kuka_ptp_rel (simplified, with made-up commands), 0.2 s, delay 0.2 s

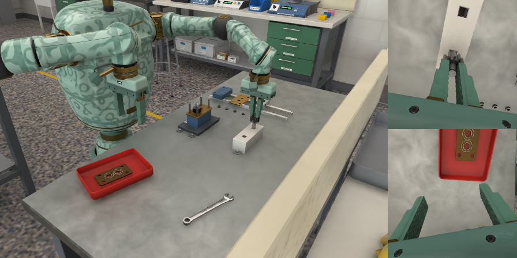R joints 121 53 -99 112 -112 114 -72, 451 -244 211, 0 0 -100, -100 -4 0, 74. L joints 105 19 -103 57 132 -101 -19, 628 166 108, 0 -1 -100, -100 -4 0, 11. Torso joints 291. Base. Camera 1075 -732 629, -54 67 -51, 78 63 0

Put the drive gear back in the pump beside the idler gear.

L: PTP_REL {A1 3.26, A2 3.71, A3 -0.23, A4 9.50, A5 1.62, A6 -0.85, A7 5.91}
L: GRIP(0.1)
